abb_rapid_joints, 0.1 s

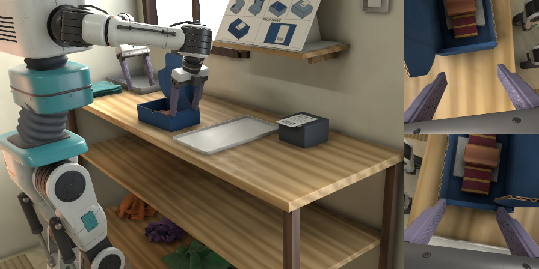R joints 77 47 -91 100 92 -64 -38, 458 -134 875, 1 36 -93, 100 -3 0, 90. L joints 66 43 -67 98 86 -85 -41, 468 147 923, -2 -30 -95, -100 3 1, 90. Torso joints 396. Base. Camera -540 -1432 1350, 60 73 -33, 76 -65 -6
T_ROB_R: MoveAbsJ [76.7,47.2,-91.5,100.3,92.2,-63.8,-38.2], vmax, fine, tool0;
T_ROB_R: g_MoveTo 89.6;
T_ROB_L: MoveAbsJ [66.5,43.5,-67.4,98.4,86.1,-85.3,-40.9], vmax, fine, tool0;
T_ROB_L: g_MoveTo 90.1;
Set_torso [395.9];
Set_base [0.0,0.0,0.0];

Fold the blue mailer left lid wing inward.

T_ROB_R: MoveAbsJ [75.1,46.1,-92.4,98.4,91.1,-62.8,-38.8], vmax, fine, tool0;
T_ROB_R: g_MoveTo 90.0;
T_ROB_L: MoveAbsJ [69.7,38.4,-68.1,89.4,86.1,-89.1,-44.4], vmax, fine, tool0;
Set_torso [394.9];
Set_base [0.0,-0.1,0.0];
